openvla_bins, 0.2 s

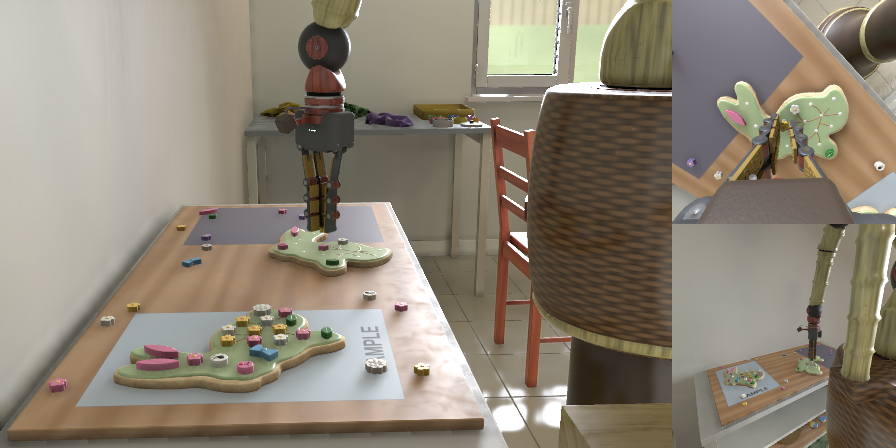R -19 -8 1159, 0 97 26, 72 18 -67, 14. Base. Camera 353, -1 -97 -25

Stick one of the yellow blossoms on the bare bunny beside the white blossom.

129 135 131 128 123 127 22 128 128 128
